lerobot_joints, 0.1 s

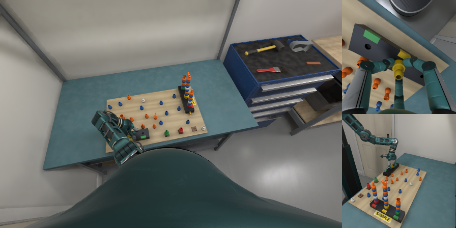R joints -40 31 53 -35 -103 -64, 449 230 57, 0 0 -100, -20 98 0, 21, tips 0 -20 150, 16 9 150, -16 9 150. Torso joints 840. Base. Camera 98 -3 869, 51 -3 -86, -5 -100 0
{"j1.pos": -40.2, "j2.pos": 31.0, "j3.pos": 53.2, "j4.pos": -35.4, "j5.pos": -103.1, "j6.pos": -63.6, "grip.pos": 14, "thumb_x.pos": 0.0, "thumb_y.pos": -19.5, "thumb_z.pos": 150.4, "index_x.pos": 16.2, "index_y.pos": 9.3, "index_z.pos": 150.1, "middle_x.pos": -15.7, "middle_y.pos": 9.1, "middle_z.pos": 150.2, "t1.pos": 839.6, "forward.pos": 0.0, "left.pos": 0.0, "turn_left.pos": 0.0}

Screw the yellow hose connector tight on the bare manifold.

{"j1.pos": -37.9, "j2.pos": 37.1, "j3.pos": 42.3, "j4.pos": -26.2, "j5.pos": -109.9, "j6.pos": -43.0, "grip.pos": 4, "thumb_x.pos": 0.0, "thumb_y.pos": 6.2, "thumb_z.pos": 135.6, "index_x.pos": -14.7, "index_y.pos": -8.6, "index_z.pos": 126.3, "middle_x.pos": 15.2, "middle_y.pos": -8.9, "middle_z.pos": 126.3, "t1.pos": 839.6, "forward.pos": 0.0, "left.pos": 0.0, "turn_left.pos": 0.0}
